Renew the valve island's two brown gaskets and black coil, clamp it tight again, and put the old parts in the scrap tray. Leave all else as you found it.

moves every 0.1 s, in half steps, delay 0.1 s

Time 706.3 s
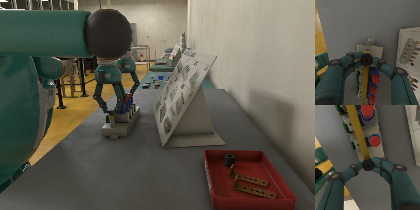C516 R459559443500600500591500458019t500482645i512518646m488518646e476500371 L464558503500600500599500483020t500519645i512481646m488483646e421501563

R503502500500524500500 L501504498500524500500
hold
hold
R501502498500498500500t500512496i500492498m500490497 L501502498t500488496i500510497m500508498
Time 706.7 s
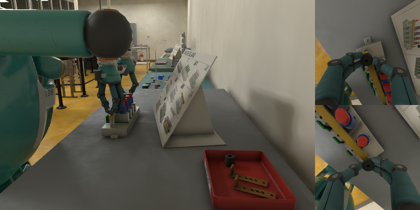C516 R459559443500600500575500433019t500482645i512518646m488518646e476500371 L464558503500600500589500455020t500519645i512481646m488482646e421501563

R500500500500494500500t500504498i500497499m500497499 L501500498500494500500t500496499i500504499m500503499
R500500500500482500500t500499500i500501500m500501500 L501500498500482500500t500501500i500499500m500499500
R500500500500466500500t500498500i500502500m500502500 L500500500498466499500t500502500i500498500m500498500
R500496500500432500500t500497500i500503500m500503500 L500498500498434499500t500502500i500498500
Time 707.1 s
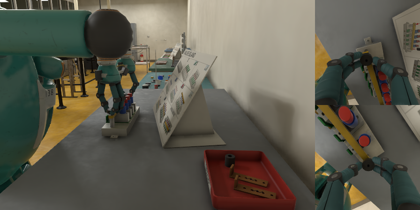C516 R459559443500600500580500441022t500480645i512519646m488520647e476500371 L465558503500600500593500463023t500520645i512480646m488480646e421501563

R501492498500400500500 L500494503499400502500e499492502
R501492498500386500500 L500492503499384502500
R500492497500382500500i500499500m500500499 L500492503499382502500
R500494497500382500500t500499500i500499500m500499500e501490498 L499496502499382502500
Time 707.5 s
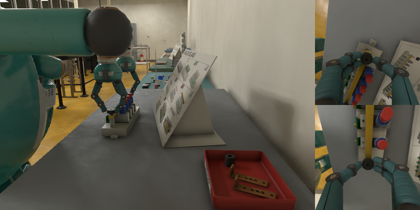C516 R459558443500600500600500510027t500478645i512521646m488522647e476499371 L465557503500600500594500535026t500522645i512478646m488480646e421500563

R501498498501382498500i500501500m500500501 L499498502499382502500t500501500
R500500500500382497500m500500501 L499500502500382500500
R501500498498382499500 L499500502500382500500m500499500e498496499
R503500500498382499500 L498500499499382502500t500501500
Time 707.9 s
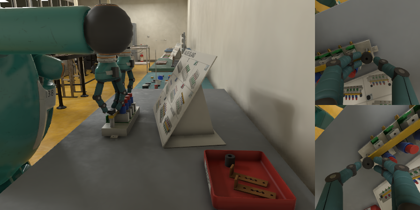C516 R459557443500600500555500583028t500477645i512522646m488522647e476498370 L464556503501600500532500595027t500522646i512478646m488480646e420501564

R503500500500382500500 L498500499499382502500
R502502501500382500500 L498502499499382502500m500499500
R502500501500382500500 L498500499499382502500
R502498501498382499500e502492501 L498500499499382502500e500496500
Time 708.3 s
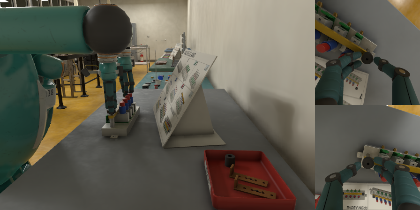C516 R459557443500600500471500596028t500477645i512522646m488522647e476498370 L464556503500600500447500585028t500523646i512478646m488479646e420501563

R502500501498382499500 L498500499499382502500
R502500501500382500500 L500498500500382500500
R500500500500380500500 L500500500500380500500
R500498500501380498500 L500500497500382500500
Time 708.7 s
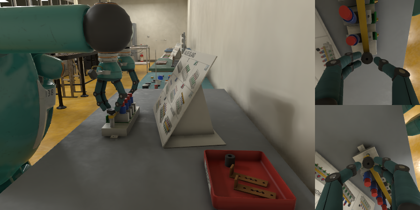C516 R459557443500600500412500548028t500477645i512522646m488522647e476497370 L464556503500600500403500524028t500523646i512478646m488478646e420501563

R499500502501382498500 L500500497499382502500e501498498
R500500503498382499500 L501500498499382502500
R500500503498382499500e502492504 L503500500500380500500
R499502502500382500500 L501504498500382500500
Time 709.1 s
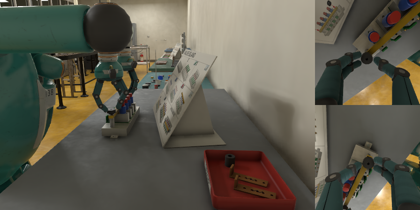C516 R460557443500600500412500452028t500477645i512522646m488522647e476498371 L464556503500600500427500431028t500523646i512478646m488478646e421501563

R497504500501382498500 L501504498500382500500
R497506500501382498500 L501508498499382502500
R499510502500388500500 L503510500499390502500e500502500
R500508500498430499500 L502508501500430500500
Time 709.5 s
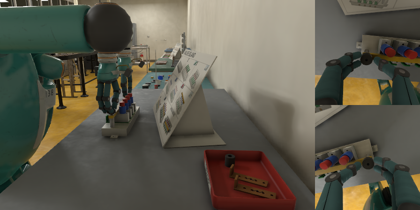C516 R459558444500600500481500402028t500477645i512522646m488522647e476498371 L464557502499600500507500400028t500523646i512478646m488478646e421502563

R500502500500476500500 L500502500
R500500500
L500500500500500500500
Rt500504500i500497500m500495499 Lt500496500i500504500m500504500
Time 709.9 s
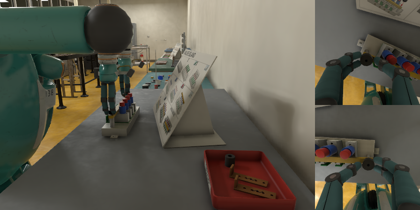C516 R459558444499600500502500400028t500477645i512522646m488522647e476498371 L464558503500600500527500404028t500523646i512478646m488478646e421502563

R500500500500504500500t500505500i500496500m500494499 L500500500500504500500t500495500i500505500
R500500500500514500500t500505500i500496500 L498500499500514500500t500495500m500504500
R500500500500550500500t500501500i500496500m500499500 L498500499500550500500t500499500i500501500m500500501
R501500498500590500500t500504499i500498500m500497499 L498500499500590500500t500494498i500505498m500504499
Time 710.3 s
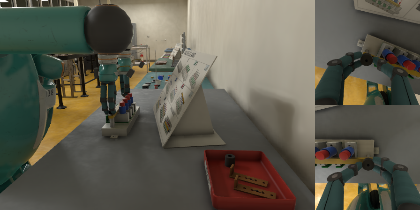C516 R459558444500600500492500400022t500480646i512520647m488519647e476498371 L464558503500600500518500402023t500520646i512480647m488480647e421502563

R501500498500608500500t500510496i500494498m500492497 L498500499501608498500t500488495i500510496m500509497
R501500498500610500500t500512495i500493497m500490496e500496500 L497500500500612497500t500489496
R501500498500612500500t500513495i500491497m500490497 L499500502500612500500t500489496i500510497m500510497
R501500498500612503500t500514495i500490497m500489497 L500500500500610500500i500510497m500510497
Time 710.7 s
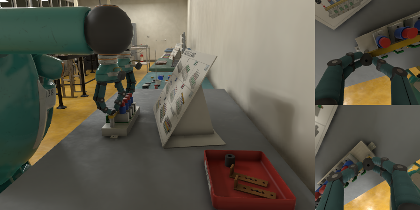C516 R459558443500600500424500435020t500481645i512519646m488518646e476498371 L464558503500600500442500419020t500518645i512481646m488481646e421502563

R501500498500610503500t500515494i500489496m500488496 L500500500500610500500t500487495i500511496m500511496
R501500498500612500500 L500500500500612500500i500511496e499492502
R498500499500612500500t500513495i500490497m500489496 L500498500500612500500t500485494i500512496m500513496
R498500499500612500500t500514494i500489496m500488496 L500498500501612498500m500512496
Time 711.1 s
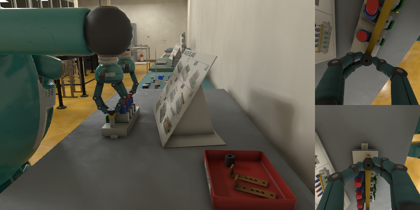C516 R460559443500600500401500514019t500482645i512518646m488518646e476499370 L463558503500600500401500488019t500518645i512482646m488482646e421502563

R498500499502610501500e500498500 L502500501501612498500
R498500499502612501500t500513495i500490497m500489497 L502500501500612500500
R498500499500612503500t500512495i500492497m500491497 L503498500500612500500
R500500500499612502500t500511496 L503498500500612500500
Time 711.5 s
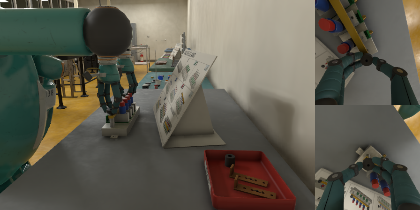C516 R459559443500600500444500583019t500482645i512518646m488518647e476499370 L464558503500600500424500566019t500518645i512482646m488482646e420501564

R500500500500612500500t500512495i500491497m500490496 L501500498500610500500e500492500
R499500502500612500500t500514495i500490497m500488496 L501500498500610500500
R499500502502612501500t500515494i500489496 L501498498500612500500
R499500502502610501500 L501500498500612500500
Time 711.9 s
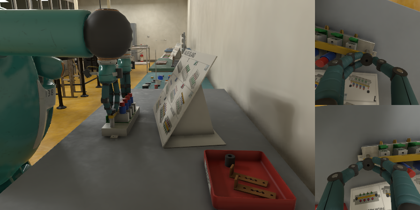C516 R459559443500600500524500597019t500482645i512518646m488518646e476500370 L464558504500600500498500600019t500518645i512482646m488482646e420500563

R500500500502610501500 L501500498500612500500
R499500502500612500500e500496500 L501498498500612500500
R499500502500612500500 L502500497501610498500
R499500502500612500500 L500500497500612497500
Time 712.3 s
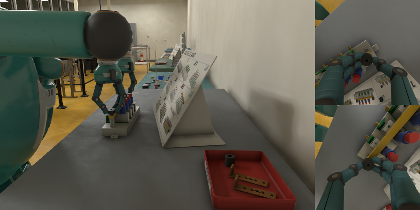C516 R459559443500600500588500548019t500482645i512518646m488518646e476501370 L464558503500600500572500569019t500518645i512482646m488482646e421501563

R502500501502612501500 L500498497500612500500
R502500501502612501500 L500500497500612500500
R502500501502612501500 L500500497500612500500e503492500
R502500501499604502500 L500498497501604498500
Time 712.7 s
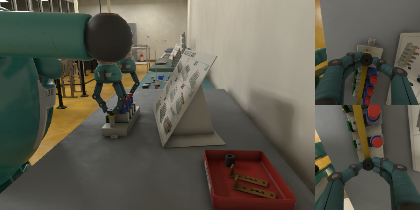C516 R459559443500600500595500467019t500482645i512518646m488518646e476502371 L465558503500600500600500493019t500518645i512482646m488482646e421501563

R502500501499566502500 L500500497501566498500
R500498500500524500500
L500498500
R500500500
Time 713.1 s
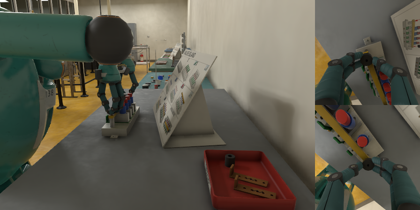C516 R459559443500600500574500433019t500482645i512518646m488518646e476503371 L464558503500600500589500455019t500518645i512482646m488482646e421500563

Rt500511496i500492498m500491497 Lt500488496i500509498m500509497
R500498500500498500500t500504499i500497499m500497499 L500498500500498500500t500496499i500503499m500503499
R500498500500494500500t500499500i500501500m500501500 L500498500500494500500t500501500i500499500m500499500
R500498500500482500500t500498500i500502500m500502500 L500498500500484500500t500502500i500498500m500498500
R500496500500466500500t500497500i500503500m500503500e500490497 L500496500500468500500t500503500i500497500m500497500
